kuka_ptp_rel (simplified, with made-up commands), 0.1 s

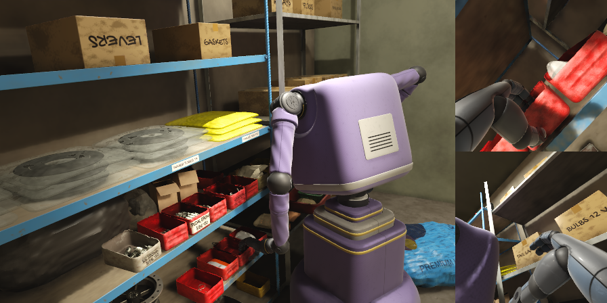R joints 36 105 -77 132 -147 -73 -109, 291 -272 572, -15 99 -6, 77 15 62, 83, tips 17 -11 104, 26 92 107, 7 92 107. L joints -13 28 -38 52 -102 -65 159, 211 435 46, 46 32 -83, -79 -28 -55, 39, tips 17 -13 105, 26 -68 107, 7 -68 107. Torso joints 162. Camera -979 1124 898, 85 -45 -26, -49 -87 -8

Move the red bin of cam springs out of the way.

L: PTP_REL {A1 0.16, A2 -0.07, A3 -0.04, A4 -0.25, A5 -0.04, A6 0.03, A7 0.11}
L: GRIP(39.7)
